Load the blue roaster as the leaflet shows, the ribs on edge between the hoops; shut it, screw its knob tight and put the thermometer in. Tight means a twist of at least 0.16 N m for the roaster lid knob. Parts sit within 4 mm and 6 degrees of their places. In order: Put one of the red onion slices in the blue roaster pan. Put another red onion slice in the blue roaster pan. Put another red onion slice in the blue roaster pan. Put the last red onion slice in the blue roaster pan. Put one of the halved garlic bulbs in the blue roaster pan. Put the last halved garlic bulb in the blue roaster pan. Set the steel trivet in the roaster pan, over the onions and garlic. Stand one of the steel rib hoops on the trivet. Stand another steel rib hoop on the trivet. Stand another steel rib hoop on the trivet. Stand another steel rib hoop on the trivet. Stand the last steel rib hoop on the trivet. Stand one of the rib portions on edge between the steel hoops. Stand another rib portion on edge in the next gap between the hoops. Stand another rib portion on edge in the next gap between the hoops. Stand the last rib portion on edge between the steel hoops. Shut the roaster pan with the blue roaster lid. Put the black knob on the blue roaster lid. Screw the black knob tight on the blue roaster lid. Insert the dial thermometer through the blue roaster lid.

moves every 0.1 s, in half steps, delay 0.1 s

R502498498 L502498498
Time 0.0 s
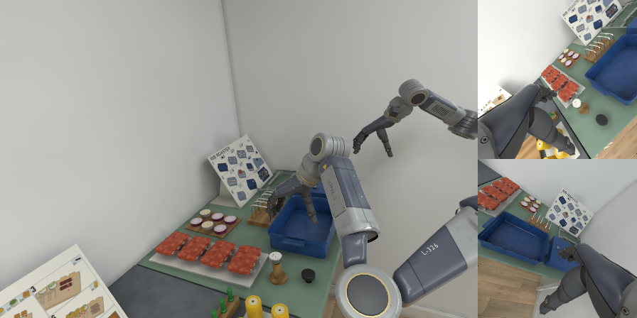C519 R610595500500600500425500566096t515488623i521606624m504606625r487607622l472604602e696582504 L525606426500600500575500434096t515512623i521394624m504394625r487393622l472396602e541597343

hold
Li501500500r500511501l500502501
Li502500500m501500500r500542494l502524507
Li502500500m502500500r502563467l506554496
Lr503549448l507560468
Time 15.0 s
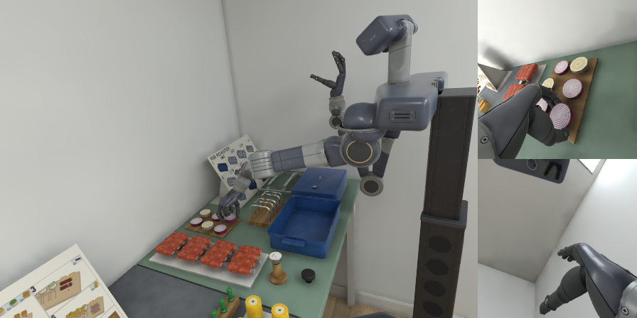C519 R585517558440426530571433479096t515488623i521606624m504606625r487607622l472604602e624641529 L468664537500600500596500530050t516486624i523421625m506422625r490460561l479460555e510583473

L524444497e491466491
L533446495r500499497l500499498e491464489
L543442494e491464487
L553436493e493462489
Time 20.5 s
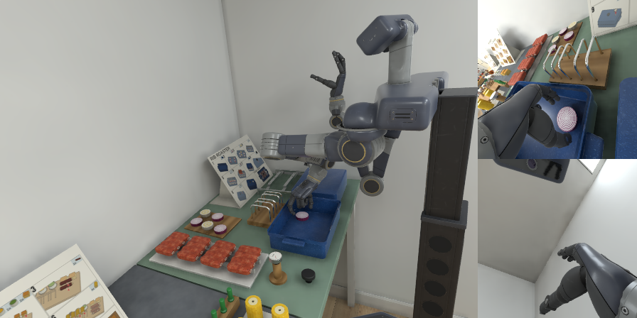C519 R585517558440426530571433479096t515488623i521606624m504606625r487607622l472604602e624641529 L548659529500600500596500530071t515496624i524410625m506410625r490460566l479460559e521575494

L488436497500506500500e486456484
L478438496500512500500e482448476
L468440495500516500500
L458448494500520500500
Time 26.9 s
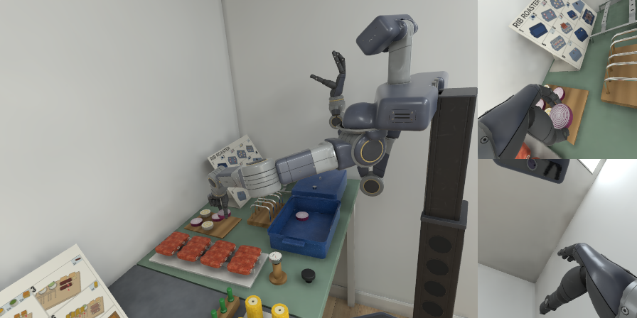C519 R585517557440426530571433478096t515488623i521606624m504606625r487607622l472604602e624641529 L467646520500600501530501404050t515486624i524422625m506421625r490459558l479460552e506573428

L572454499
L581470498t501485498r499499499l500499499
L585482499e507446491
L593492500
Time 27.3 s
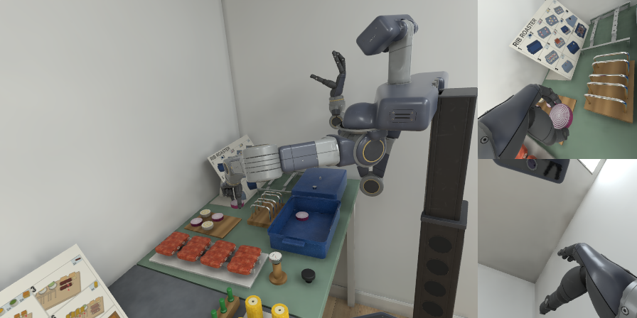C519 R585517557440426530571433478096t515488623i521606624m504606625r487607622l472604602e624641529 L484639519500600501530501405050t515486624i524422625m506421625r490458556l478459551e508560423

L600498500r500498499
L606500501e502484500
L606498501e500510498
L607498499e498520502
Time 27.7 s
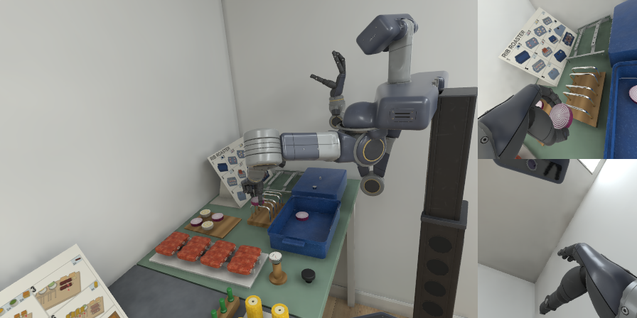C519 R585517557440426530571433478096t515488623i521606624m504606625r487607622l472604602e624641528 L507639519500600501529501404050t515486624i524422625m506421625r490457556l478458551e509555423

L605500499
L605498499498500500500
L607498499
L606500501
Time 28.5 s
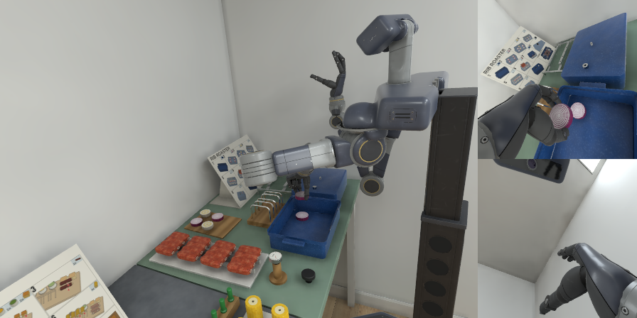C519 R585517557440426530571433478096t515488623i521606624m504606625r487607622l472604602e624641528 L553639519500600500530500404050t515486624i524422625m506421625r490457556l478458551e504574440

L576516500e503546583
L558528500
L542542498
L526548497
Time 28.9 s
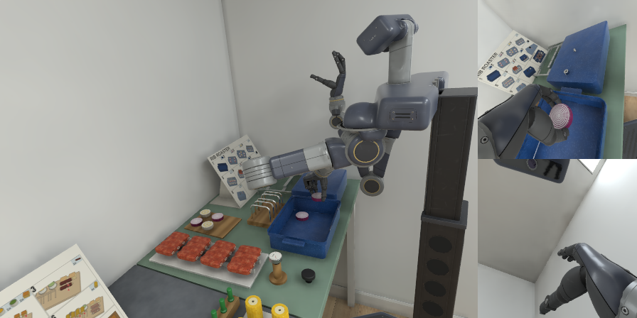C519 R585517558440426530571433479096t515488623i521606624m504606625r487607622l472604602e624641529 L566645519500600500530500404050t515486624i524421625m506421625r490457556l478458551e506585454

L516550498
L508552499e508526503
L502554498e506520497
L502546498e507520495
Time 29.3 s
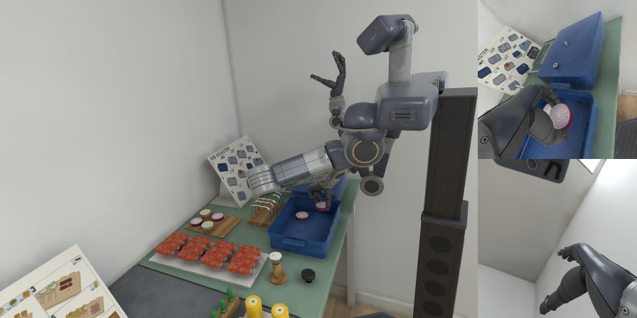C519 R585517557440426530571433478096t515488623i521606624m504606625r487607622l472604602e624641528 L568657519500600500530500404050t515486624i524421625m506421625r490457556l478458551e508592455

L502534498e505516494
L502518500e502508498
hold
hold
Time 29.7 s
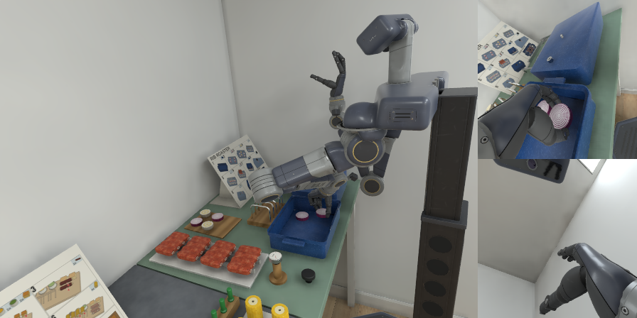C519 R585517558440426530571433478096t515488623i521606624m504606625r487607622l472604602e624641528 L568662519500600500530500404050t515486624i524422625m506421625r490457556l478458551e509595455

hold
L500514498
L500530498
L500534498
L502528500
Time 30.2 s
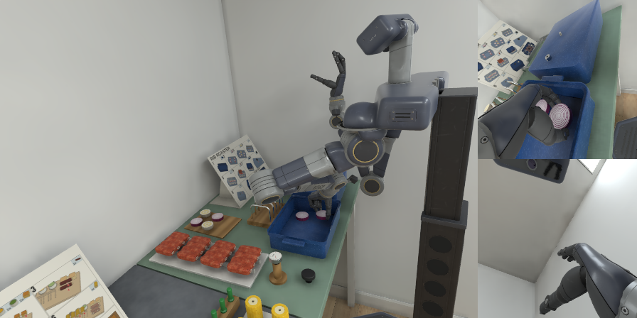C519 R585517558440426530571433478096t515488623i521606624m504606625r487607622l472604602e624641528 L568666519500600500529500404050t515486624i524422625m506421625r490457556l478458551e510597454

L502516500
hold
hold
hold
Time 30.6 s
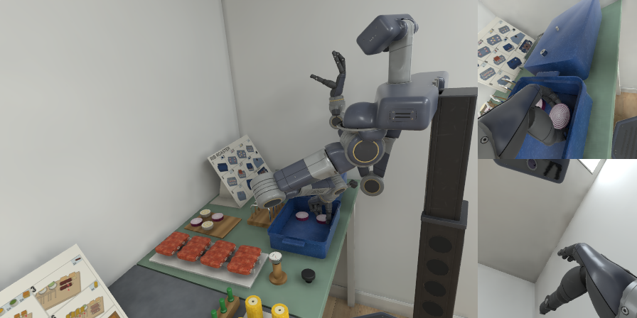C519 R585517558440426530571433479096t515488623i521606624m504606625r487607622l472604602e624641528 L568670519500600500530500404050t515486624i524422625m506421625r490457556l478458551e511599454

Lt503474495i499512498m499513497r500500501l500500501e503510488
Lt504461488i498519496m499520494e514534463
L502500498t505458486i498521495m499521493e526554444
Lt504457486i498523495m500522493e534558439
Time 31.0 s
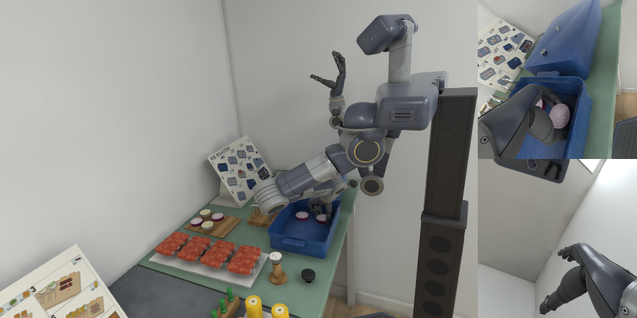C519 R585517558440426530571433479096t515488623i521606624m504606625r487607622l472604602e624641529 L568670519500600500530500404047t515484624i524422625m506422625r490457557l478458552e513605446

Lr500500499l500500499e540556440
Le546554444
Le552552449
Le555550453
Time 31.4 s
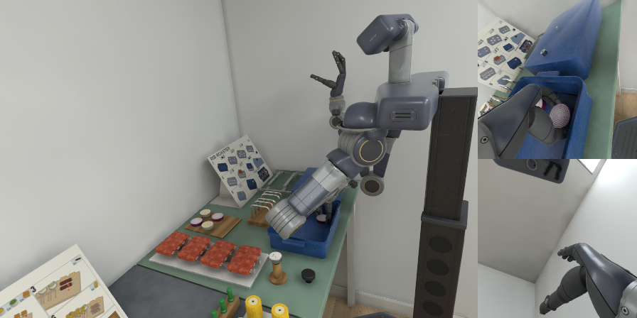C519 R585517557440426530571433478096t515488623i521606624m504606625r487607622l472604602e624641528 L568670519500600500530500404046t515484624i524423625m506423625r490457556l478458551e524618434

Le559546458
Le562542462
Lt502465490i498517497m499517495e562538468
Lt501486498i499507499m500507499
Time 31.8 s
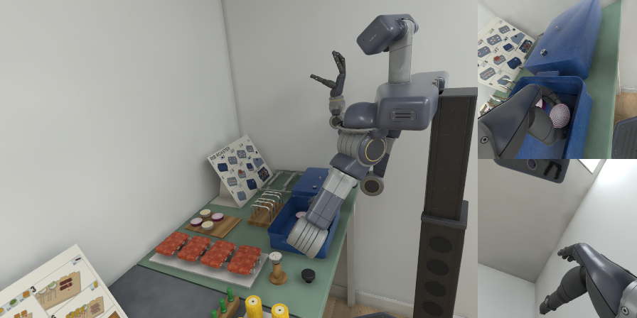C519 R585517557440426530571433478096t515488623i521606624m504606625r487607622l472604602e624641528 L568670519500600500530500404047t515484624i524423625m506423625r490457556l478458551e537627425

Lt500501500i500499500m500499500e515508495
Lt500502500i500498500m500498500
Lt500502500i500497500m500497500
Lt500502500i500497500m500497500
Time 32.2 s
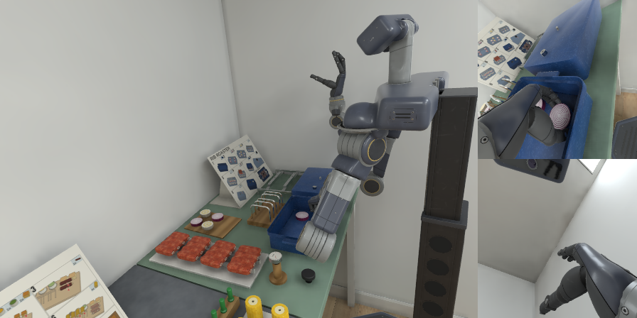C519 R585517558440426530571433479096t515488623i521606624m504606625r487607622l472604602e624641529 L568670519500600500530500404054t515488625i524419625m506419626r490457556l478458551e539628424

Lt500510500i500489500m500489500r500501502l500501501
Lt500511500i500489500m500489500r500502506l501502505
Lt500507500i500494500m500494500r500501505l501501504
Lt500501500r500501503l501502504
Lr500502504l501501504
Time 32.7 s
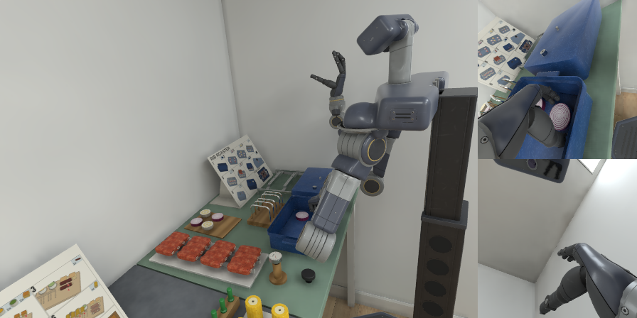C519 R585517557440426530571433478096t515488623i521606624m504606625r487607622l472604602e624641529 L568670519500600500530500404074t515498625i524409625m506409626r490459561l478460555e539628424

Ll500500504
Lt500499500
Lr500500502
L502496500r500499501
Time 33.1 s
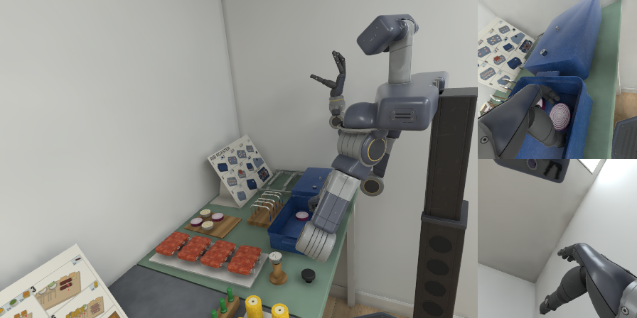C519 R585517557440426530571433478096t515488623i521606624m504606625r487607622l472604602e624641529 L568670519500600500530500404072t515497625i524410625m506409626r490461565l478461559e539628424

L502482500r500499501
L502464500
L502452498
L502448498
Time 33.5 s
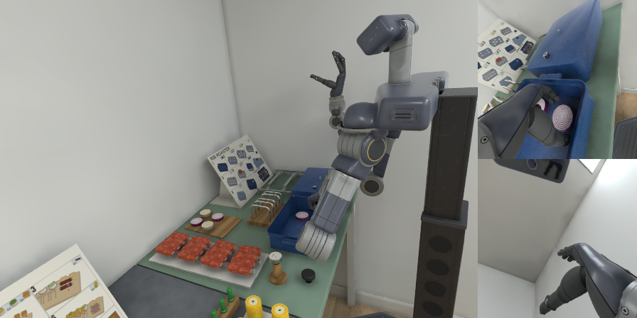C519 R585517557440426530571433478096t515488623i521606624m504606625r487607622l472604602e624641529 L568664519500600500530500404072t515497625i524410625m506410626r490460566l478460559e539629426

L500448500
L498448500
L490450497
L480452496
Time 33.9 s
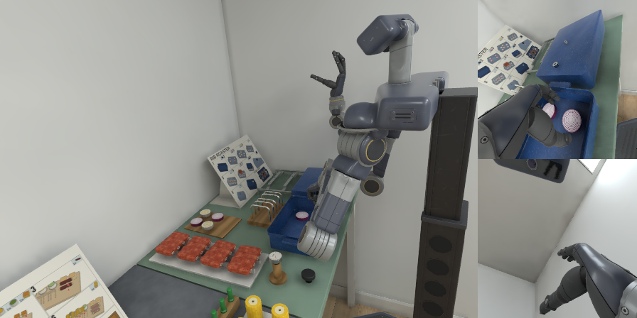C519 R585517558440426530571433479096t515488623i521606624m504606625r487607622l472604602e624641529 L567652519500600500530500404072t515497625i524410625m506410626r490460566l478460559e541631429

L464460494
L448468493
L431480489500502500500
L415492487
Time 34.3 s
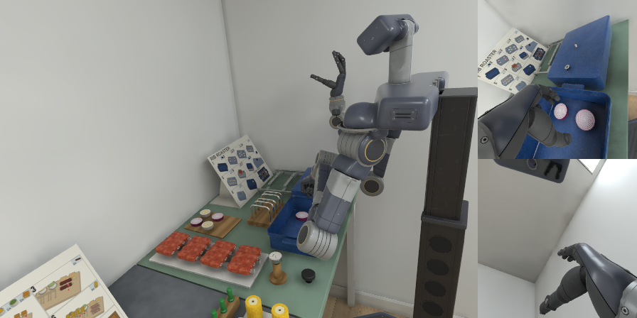C519 R585517558440426530571433479096t515488623i521606624m504606625r487607622l472604602e624641529 L558644518500600500529500404072t515497625i524410625m506410626r490460566l478460559e539629427

L405496486500502500500
L399496486
L397496485500502500500
L399498486
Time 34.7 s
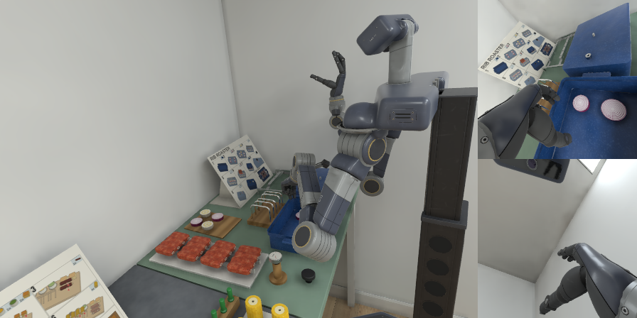C519 R585517557440426530571433478096t515488623i521606624m504606625r487607622l472604602e624641529 L535644514501600500528499404072t515497625i524410625m506410626r490460566l478460559e535623417

L399498486502502502500
L397496485502502502500
L399496486500502500500
L399496486500502500500
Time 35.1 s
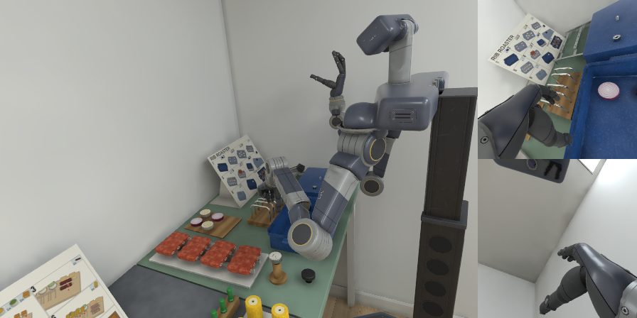C519 R585517557440426530571433478096t515488623i521606624m504606625r487607622l472604602e624641529 L512643511500600500526500403072t515497625i524410625m506410626r490460566l478460559e531617414

L399496486500502502500
L399496486500502502500
L399498486e469468513
L399496486500502500500e466468517
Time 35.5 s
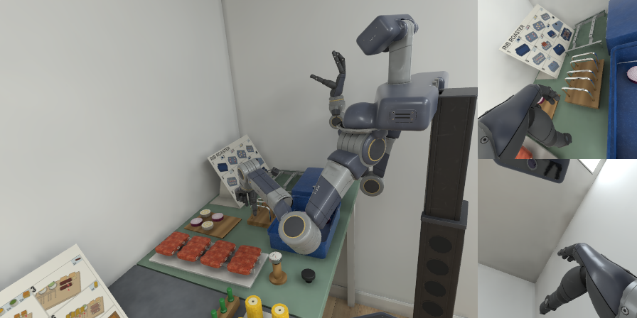C519 R585517557440426530571433478096t515488623i521606624m504606625r487607622l472604602e624641528 L488643508500600500524500403072t515497625i524410625m506410626r490460566l478460559e524610416

L399496486e465470525
L401496486500502502500e467470531
L411496487502502502500e470472533
L427496490e475476532
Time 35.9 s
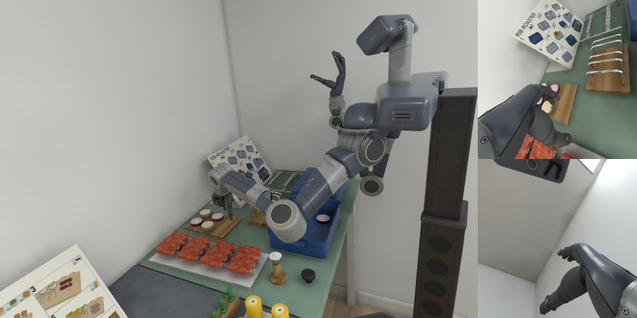C519 R585517557440426530571433478096t515488623i521606624m504606625r487607622l472604602e624641528 L465642505501600500522500402072t515497625i524410625m506410626r490460566l478460559e517603423

L446498492500500502500e479480528
L464498494
L482498496
hold
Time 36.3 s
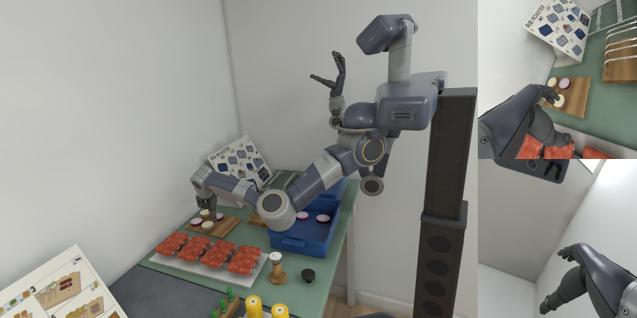C519 R585517557440426530571433478096t515488623i521606624m504606625r487607622l472604602e624641528 L454642504500600500522500402072t515497625i524410625m506410626r490460566l478460559e514600427

hold
L504498500
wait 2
L504498502
hold
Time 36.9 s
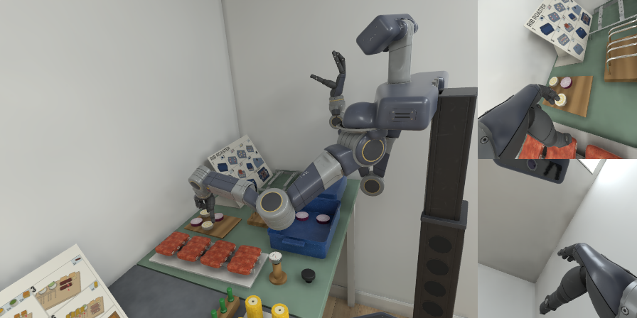C519 R585517557440426530571433478096t515488623i521606624m504606625r487607622l472604602e624641528 L454642504500600500522500402072t515497625i524410625m506410626r490460566l478460559e514600427

hold
hold
B503500496
B511498482
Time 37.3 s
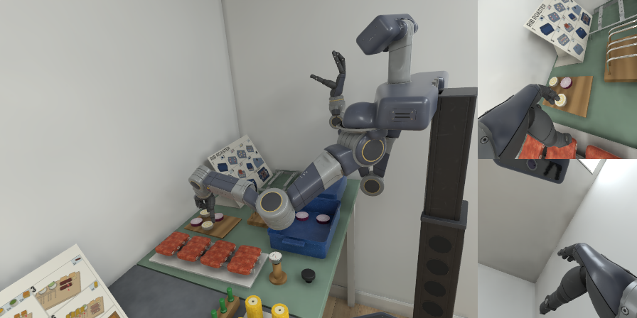C519 R585517557440426530571433478096t515488623i521606624m504606625r487607622l472604602e624641529 L454642505500600500521500402072t515497625i524410625m506410626r490460566l478460559e513600428

B522495465
B530493454
L499502512498502500500 B531493452
B525494461
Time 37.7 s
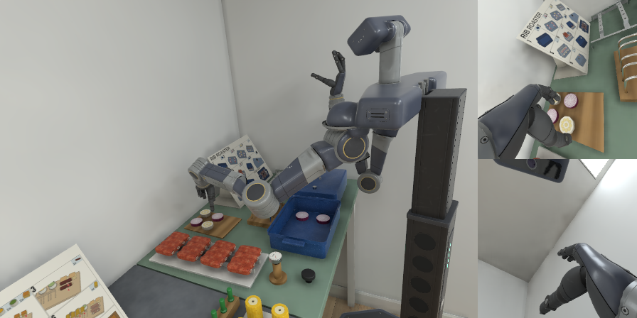C519 R588518573444426538568433470096t515488623i521606624m504606625r487607622l472604602e623641538 L451642537500600500508500400072t515497625i524410625m506410626r490460566l478460559e501600452

B514497478
L510490483
hold
hold
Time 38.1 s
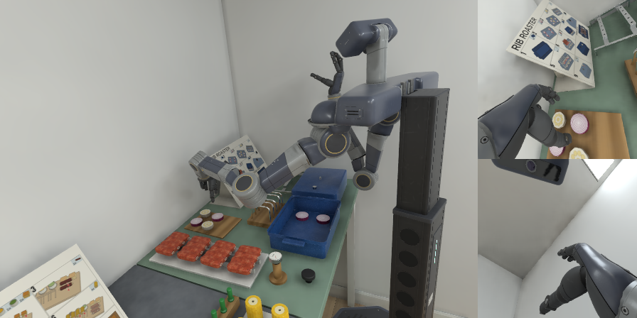C519 R590517575446426539567433467096t515488623i521606624m504606625r487607622l472604602e624641541 L452641545500600500504500400072t515497625i524410625m506410626r490460566l478460559e498600459

hold
hold
hold
hold
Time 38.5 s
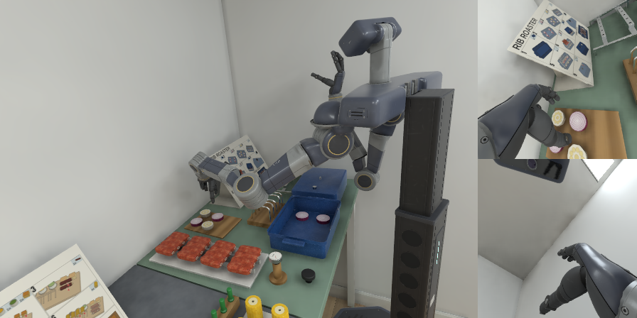C519 R589518577445426540566433467096t515488623i521606624m504606625r487607622l472604602e624641541 L451642546500600500504500400072t515497625i524410625m506410626r490460566l478460559e498600460

hold
hold
L504500498
L502514504
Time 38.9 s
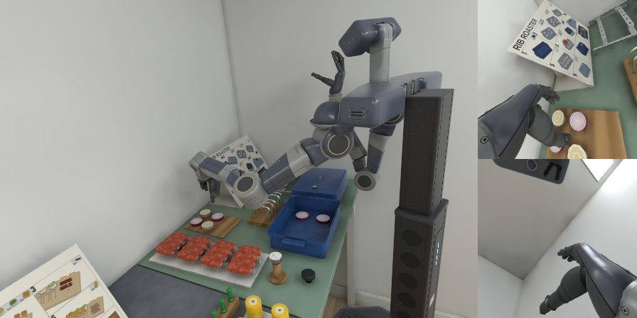C519 R590517575445426539567433467096t515488623i521606624m504606625r487607622l472604602e624641541 L452642545500600500504500400072t515497625i524410625m506410626r490460566l478460559e498600459

L504528504
L506538503
L504542502
L504542500
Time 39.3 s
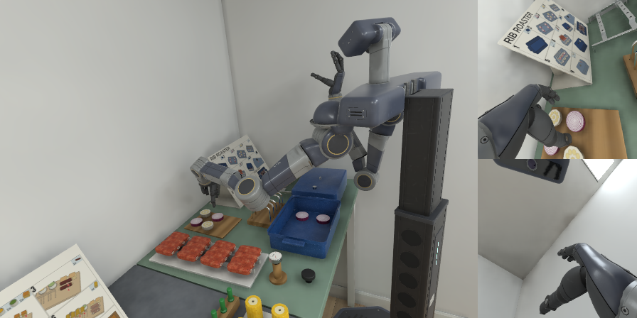C519 R589517576445426540567433467096t515488623i521606624m504606625r487607622l472604602e624641541 L452650546500600500504500400072t515497625i524410625m506410626r490460566l478460559e499604461

L504536500
L504528500
L504520500
L504510500
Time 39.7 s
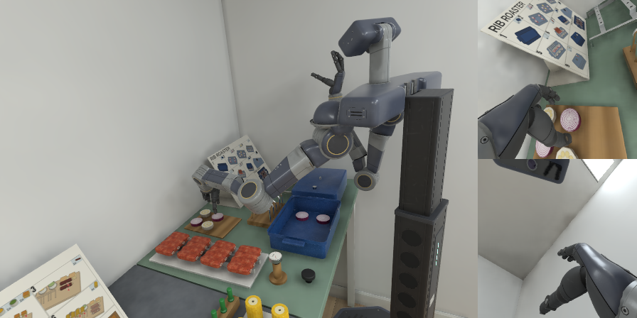C519 R589517576445426540567433467096t515488623i521606624m504606625r487607622l472604602e624641541 L452657546500600500504500400072t515497625i524410625m506410626r490460566l478460559e501607462

hold
L502498500
hold
L502500500
L502512500
L504526500
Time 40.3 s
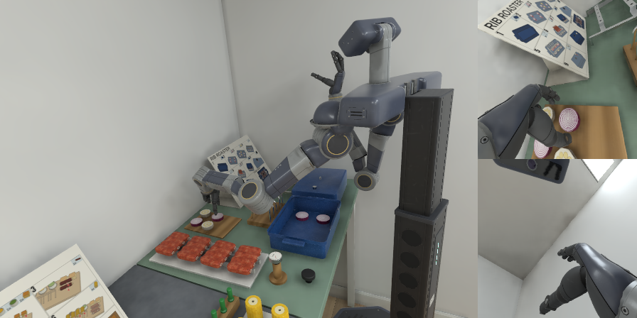C519 R590517576445426539567433467096t515488623i521606624m504606625r487607622l472604602e624641541 L452658546500600500504500400072t515497625i524410625m506410626r490460566l478460559e501608462

L504534498e503506506
L502536498
L502532500
L504526500
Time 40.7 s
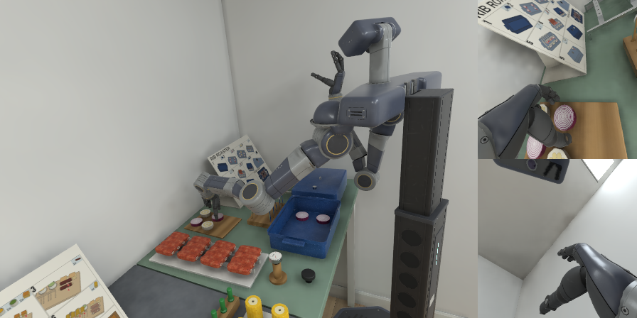C519 R590517576445426539567433467096t515488623i521606624m504606625r487607622l472604602e624641541 L452666546500600500504500400072t515497625i524410625m506410626r490460566l478460559e502609464

L504512500
hold
hold
L502498498
hold
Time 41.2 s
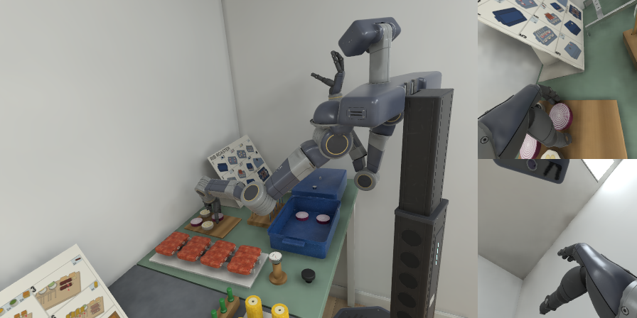C519 R590517576445426539567433467096t515488623i521606624m504606625r487607622l472604602e624641541 L452669546500600500504500400072t515497625i524410625m506410626r490460566l478460559e503610464

Le494492499
Le486480495
Le483470492
Le483468494
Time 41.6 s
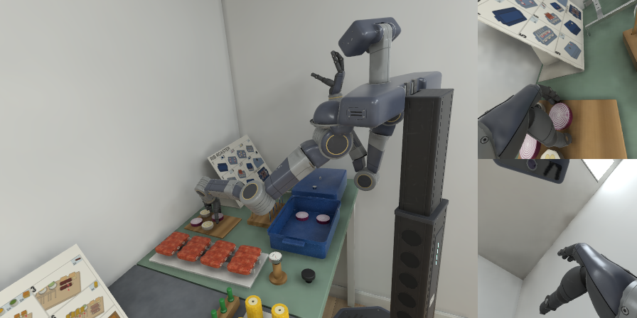C519 R589517576445426540567433467096t515488623i521606624m504606625r487607622l472604602e624641541 L452669546500600500504500400072t515497625i524410625m506410626r490460566l478460559e501606463

Le482468496
Le482468498
Le486474501
hold
